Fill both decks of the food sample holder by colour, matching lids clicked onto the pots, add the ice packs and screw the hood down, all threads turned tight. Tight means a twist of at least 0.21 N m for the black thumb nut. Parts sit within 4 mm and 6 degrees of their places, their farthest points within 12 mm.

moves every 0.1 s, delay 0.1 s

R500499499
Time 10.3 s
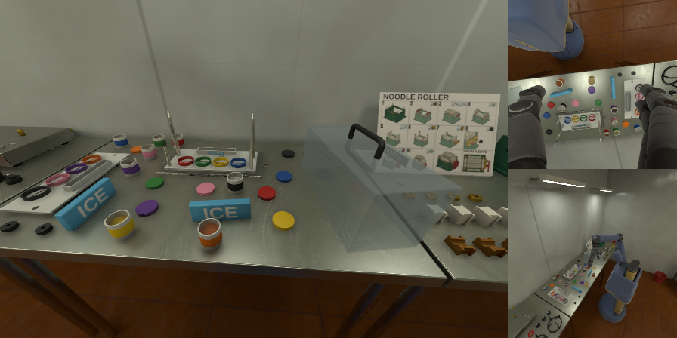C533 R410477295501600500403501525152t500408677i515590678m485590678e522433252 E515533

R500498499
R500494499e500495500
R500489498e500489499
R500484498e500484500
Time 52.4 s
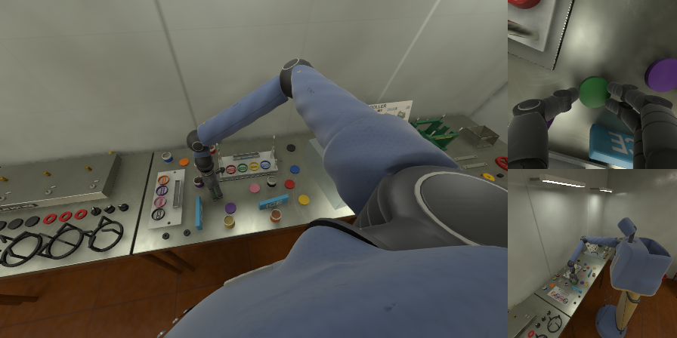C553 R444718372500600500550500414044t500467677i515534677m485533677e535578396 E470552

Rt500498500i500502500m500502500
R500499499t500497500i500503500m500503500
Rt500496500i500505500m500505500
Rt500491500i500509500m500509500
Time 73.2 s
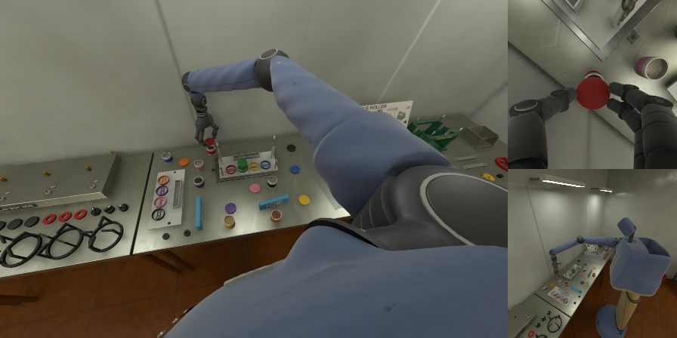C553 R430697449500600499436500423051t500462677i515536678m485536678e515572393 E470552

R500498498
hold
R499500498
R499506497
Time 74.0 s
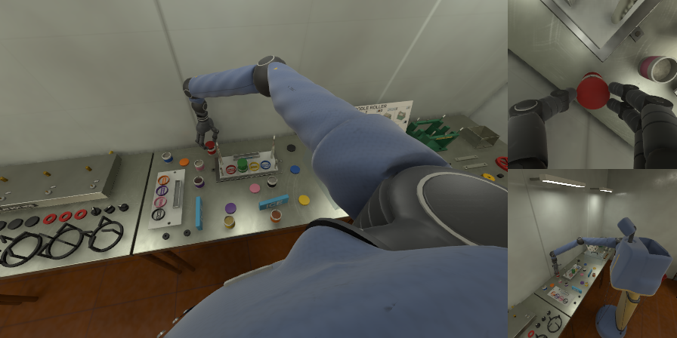C553 R429703449500600500436500423051t500462677i515536678m485536678e513576392 E470552

hold
hold
hold
hold
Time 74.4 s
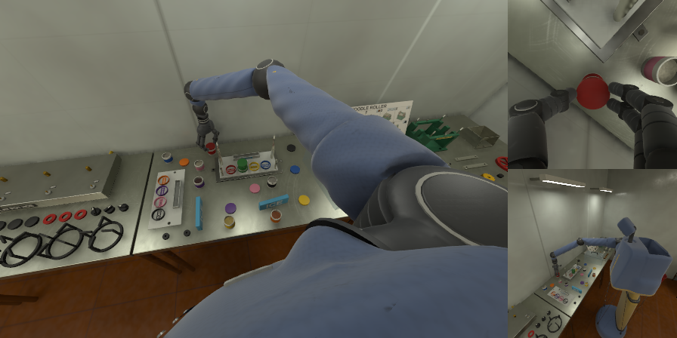C553 R429706449500600500436500423051t500462677i515536678m485536678e513577392 E470552

hold
R499502498
R499505498
R500506498
R501505499
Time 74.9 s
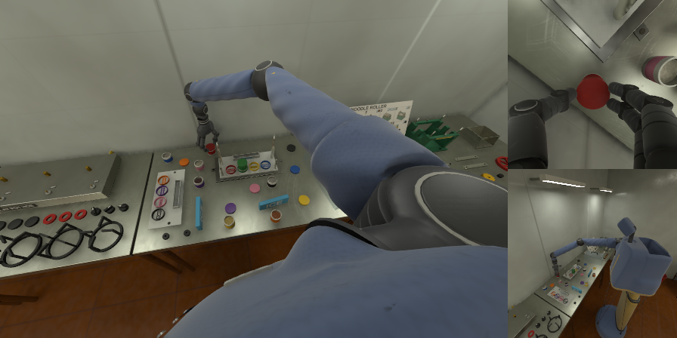C553 R429708449500600500436500423051t500462677i515536678m485536678e512578391 E470552

R501503498
R501502498
hold
hold
Rt500515496i500488498m500488498
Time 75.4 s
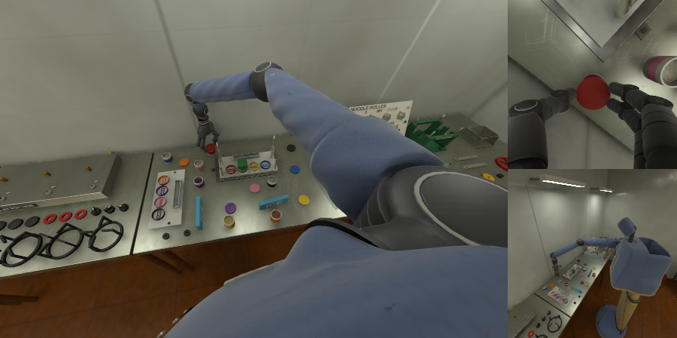C553 R429709449500600500436500423050t500463676i515535678m485536678e511579392 E470552

R501503498t500526492i500480495m500480495
Rt500532489i500475493m500475493
R501504498
R501505498i500474493m500475493
R501506497
R500508497
R500509497e492506496
R501510497
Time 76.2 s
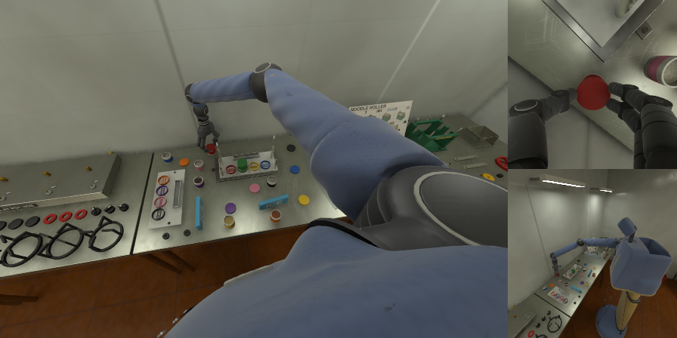C553 R428709450500600500436500423048t500464676i515535677m485535677e510580392 E470552

R501511497
hold
hold
R500500497t500530490i500477494m500478495
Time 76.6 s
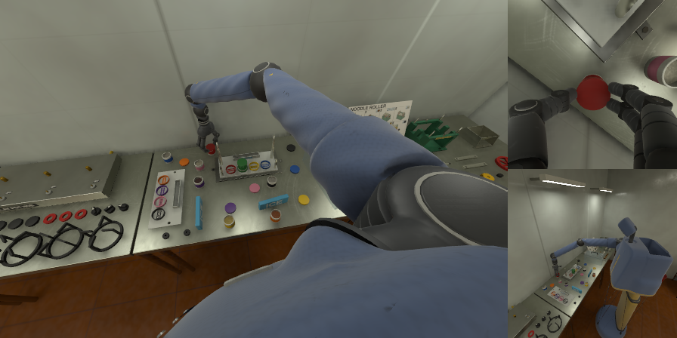C553 R428709450500600500436499423048t500464676i515535677m485535677e510579392 E470552

R502490498t500525492i500481495m500481496
R512482502t500522494i500483496m500484497
R525474505t500519495i500485497m500485497
R539473505t500518496i500486497m500486497
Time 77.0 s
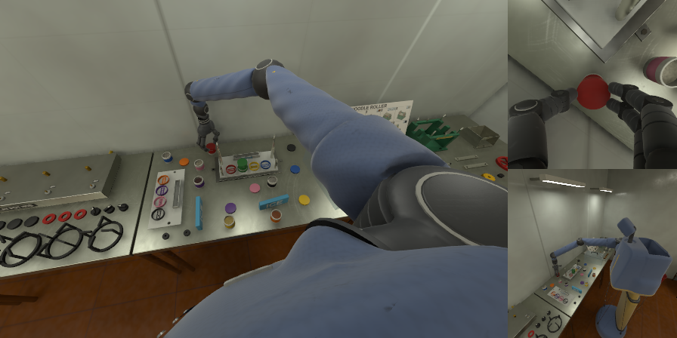C553 R430707449500600499436500423049t500464676i515535678m485535678e514576392 E470552

R547476504500498500500t500516496m500487497
R548477500500491500500i500487497e543482508
R546477494500482500500t500515496m500488497e543478507
R542477485499475500500i500488497e544478504
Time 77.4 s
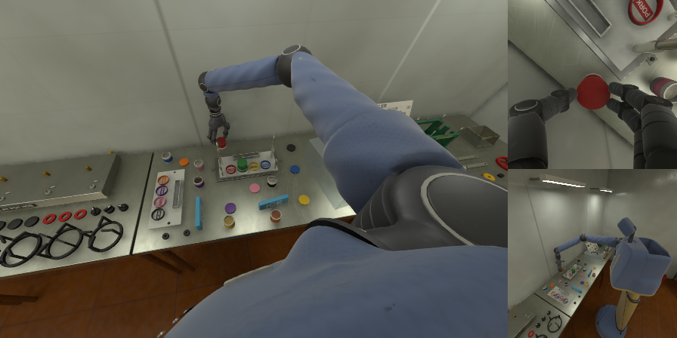C553 R449696452500600501440500420050t500463676i515535678m485535678e534568397 E470552

R539477476499470500500e544476502
R531478467499468500500t500514497m500489498
R522478460499468499500
R512482453499470499500
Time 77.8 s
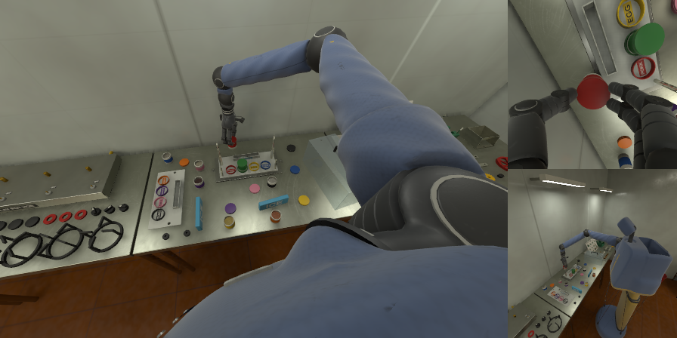C553 R466688443499600501479500402050t500463676i515535678m485535678e556557397 E470552

R501484450499474500500i500489498
R493489448499483500500
R487494449499492499500e497496501
R484500459e489501501
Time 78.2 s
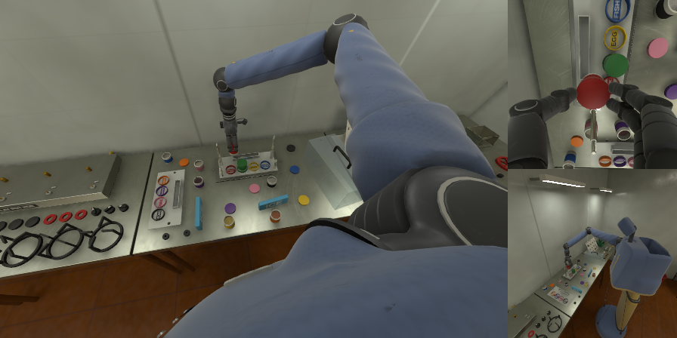C553 R468681422499600501516501401050t500463676i515535678m485535678e564551397 E470552

R485507470e488506502
R493522483e491516502
R497529494e491519502
R500533498e492523501
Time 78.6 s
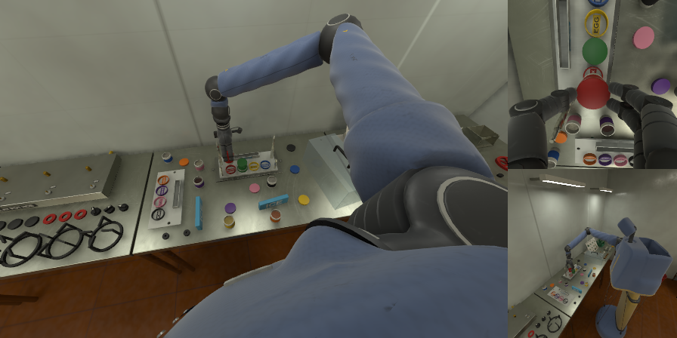C553 R463685410500600500518500402050t500463676i515535678m485535678e560552398 E470552

R500523499e496516500
R500511498
hold
hold
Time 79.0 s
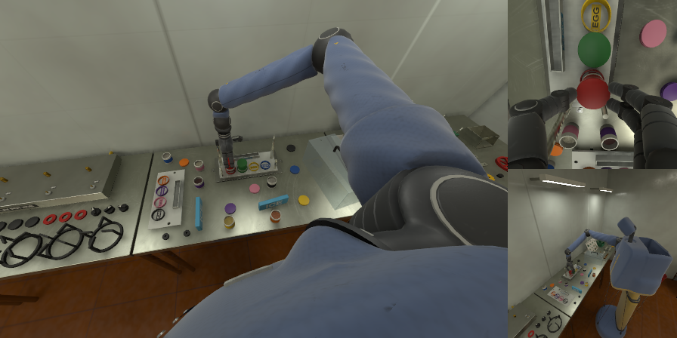C553 R463697409500600499518499402050t500463676i515535678m485535678e558559397 E470552

hold
R500499499
R500501499
R500506500
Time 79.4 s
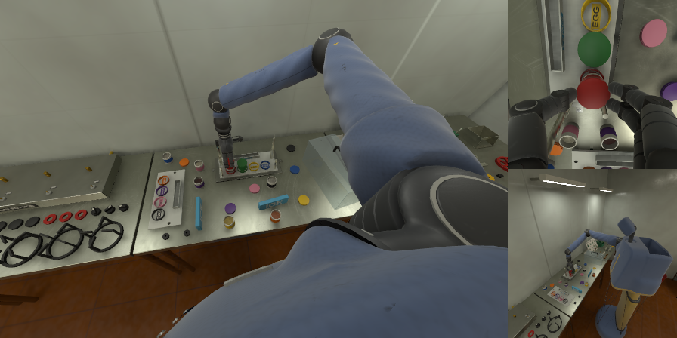C553 R463697409500600500518500402050t500463676i515535678m485535678e558559398 E470552

R500510500
R500510499
R500509499
R500508499
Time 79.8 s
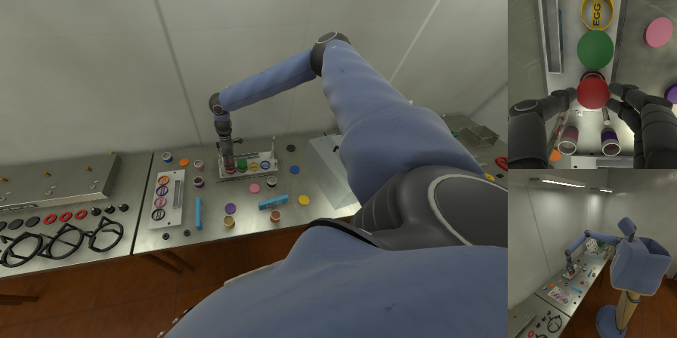C553 R463701410500600499518499402050t500463676i515535678m485535678e557562398 E470552

R500506498
R499502498
hold
hold
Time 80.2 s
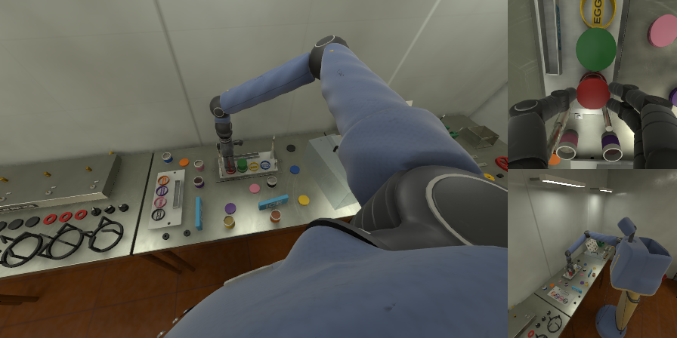C553 R463704410500600500518500402050t500463676i515535678m485535678e557564398 E470552

Rt500513497i500490498m500490498
R500499498t500506499i500495499m500496499
Rt500499500i500501500m500501500
Rt500498500i500502500m500502500
Rt500497500i500503500m500503500
Rt500497500i500504500m500504500
Rt500492500i500508500m500508500
hold
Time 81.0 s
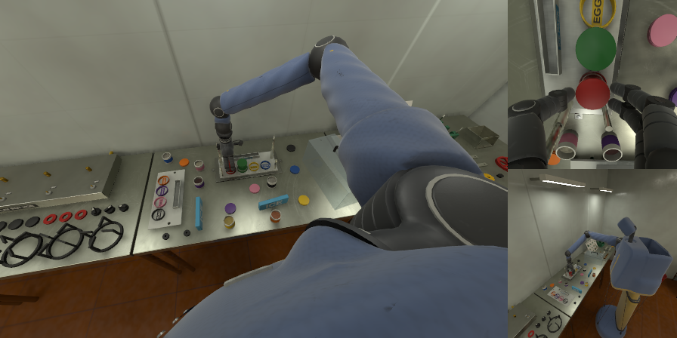C553 R463704410500600500518500402058t500459677i515539678m485539678e557564398 E470552

Rt500495500
R500497499
R500489499
R500480499
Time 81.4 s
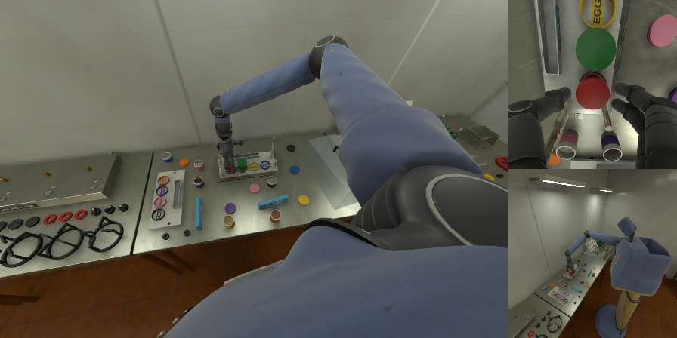C553 R464704410500600500518500402070t500453677i515545678m485545678e557564398 E470552

R508478500
R519482502
R534489505e530492497
R544496507e538494494
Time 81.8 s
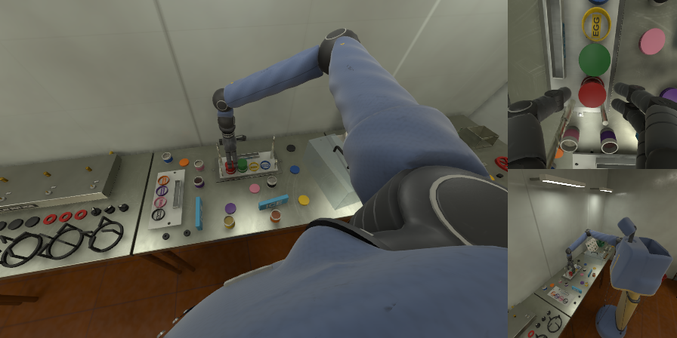C553 R469695411500600500518500402070t500453677i515545678m485545678e563559397 E470552

R549502507e542499492
R549505507e541502491
R547510506e536504491
R543511506
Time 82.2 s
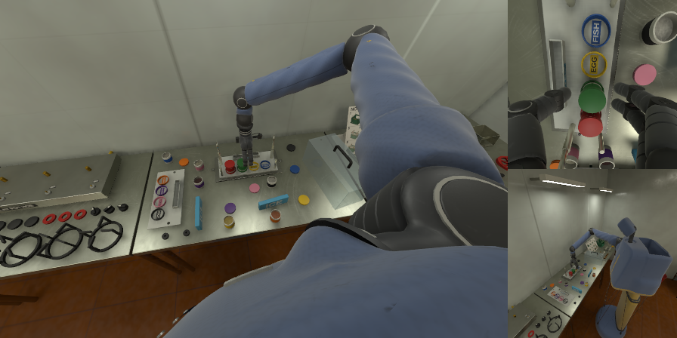C553 R490696415500600500518500402070t500453677i515545678m485545678e580555394 E470552

R531511505
R519515501
R508508500
hold
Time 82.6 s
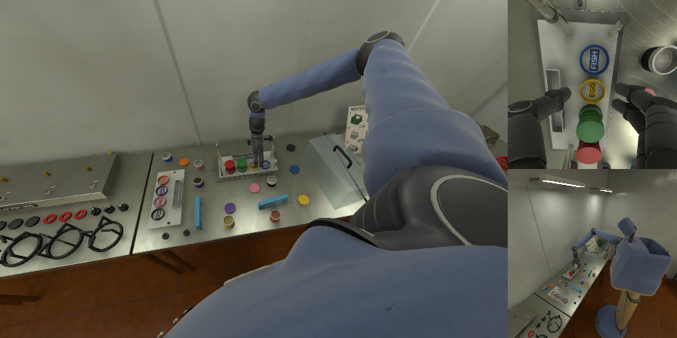C553 R502703417500600499518499402070t500453677i515545678m485545678e590559391 E470552

hold
hold
B501502499
B503510493
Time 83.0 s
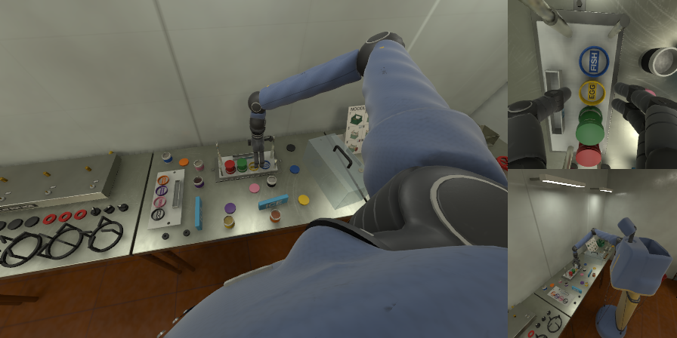C553 R502703417500600500518500402070t500453677i515545678m485545678e591559391 E470552

B506521485
B509532477
B513542470
B516550465
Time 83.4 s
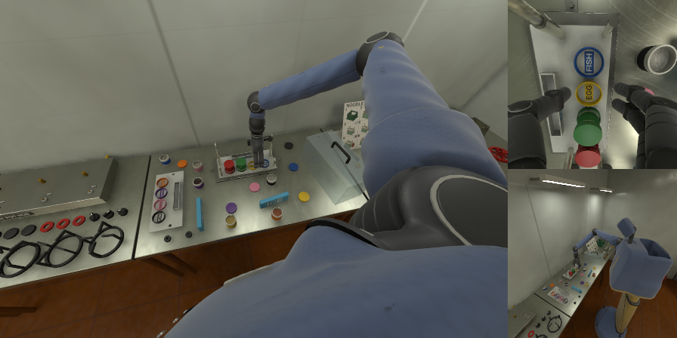C553 R501703416500600500518500402070t500453677i515545678m485545678e589559392 E470552

B517556461
B518560457
B520561456
B520560457
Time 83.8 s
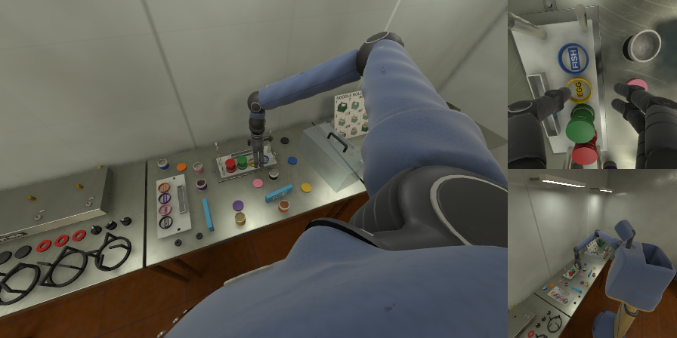C553 R502703417500600500518500402070t500453677i515545678m485545678e590559394 E470552

B518557459
B516552463
B513544469
B510535475
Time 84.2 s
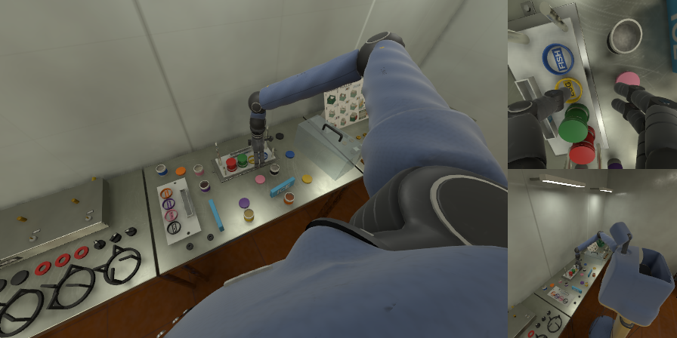C553 R503703417500600500518500402070t500453677i515545678m485545678e592560393 E470552

B507524483
B504513491
hold
hold
